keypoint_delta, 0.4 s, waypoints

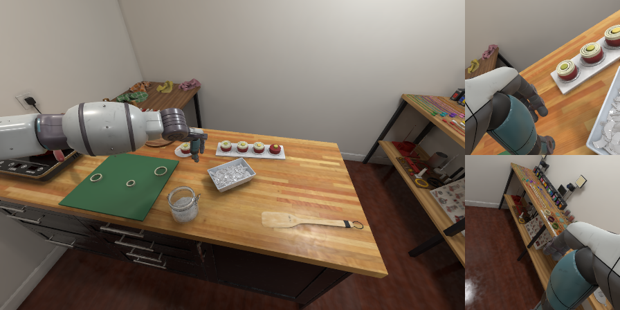R 644 217 146, 0 100 0, 85 0 53, 119, tips 21 -14 152, 30 130 154, 6 130 155. L -153 524 603, 0 100 0, -12 0 -99, 36, tips 22 -30 153, 30 -86 154, 6 -86 155. Base. Head 12 41. Camera 1524, 0 66 75, 100 0 0

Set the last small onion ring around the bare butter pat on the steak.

R500500500500500500500499500t500500500 L353500452505500497496501497t500500500i500499500m500500500 B500500500
